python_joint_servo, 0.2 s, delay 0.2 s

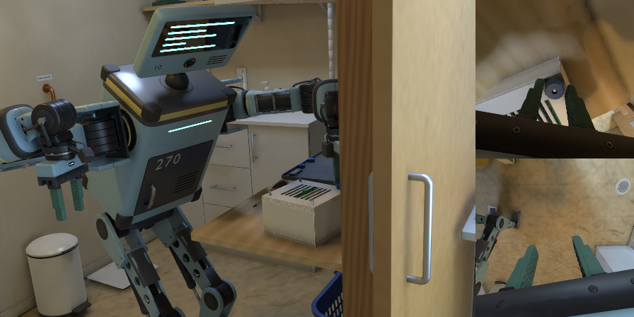R joints 127 104 -73 129 104 -109 5, 290 -473 172, 0 0 -100, 39 -92 0, 50. L joints 127 18 -90 68 -86 95 -76, 615 112 122, 0 1 -100, 81 -59 -1, 32. Torso joints 360. Base. Camera 1301 -970 542, -67 69 -26, 73 68 -7
right.servo_j([2.216, 1.808, -1.273, 2.258, 1.819, -1.900, 0.086])
right.gripper.move(0.050)
left.servo_j([2.209, 0.311, -1.566, 1.182, -1.496, 1.655, -1.326])
left.gripper.move(0.032)
torso.move(0.360)
base.move(0.000, 0.000, 0.000)

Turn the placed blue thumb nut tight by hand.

right.servo_j([2.224, 1.805, -1.260, 2.254, 1.828, -1.913, 0.088])
left.servo_j([2.241, 0.316, -1.603, 1.187, -1.457, 1.633, -0.393])
torso.move(0.355)
